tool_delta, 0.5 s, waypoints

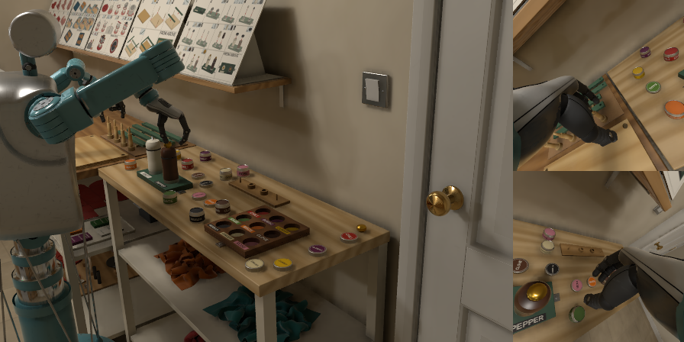R -278 467 1614, 0 100 1, 98 0 -21, 37, tips 15 21 124, 24 73 125, 6 73 125. L -574 482 2016, 7 99 -8, -77 0 -64, 43, tips 15 -7 125, 15 -86 125, 6 -44 74. Base. Camera 656, -1 34 94, 100 4 0

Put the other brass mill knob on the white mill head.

R368643530500500516501t500499500i500500499m500500500 L500500500500500500501t500500500i500500500m500500500 B500500500
